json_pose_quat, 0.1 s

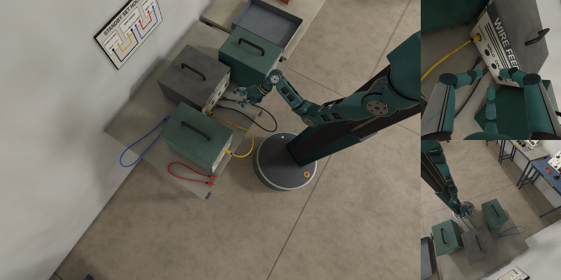R 348 -412 1031, 45 -55 -70, -51 -80 30, 38, tips 0 -27 152, 24 14 152, -24 14 152. Base. Camera 729 41 2102, -11 -27 -96, -89 46 -3
{"arm": {"position": [0.348, -0.412, 1.031], "rotation": [0.238, 0.899, -0.202, 0.306], "gripper": 0.038, "thumb": [0.000, -0.027, 0.152], "index": [0.024, 0.014, 0.152], "middle": [-0.024, 0.014, 0.152]}, "base": [0.000, 0.000, 0.000]}

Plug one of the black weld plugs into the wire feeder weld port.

{"arm": {"position": [0.348, -0.412, 1.010], "gripper": 0.039, "thumb": [0.000, -0.027, 0.153], "index": [0.024, 0.013, 0.152], "middle": [-0.024, 0.014, 0.153]}, "base": [0.000, 0.000, -0.001]}
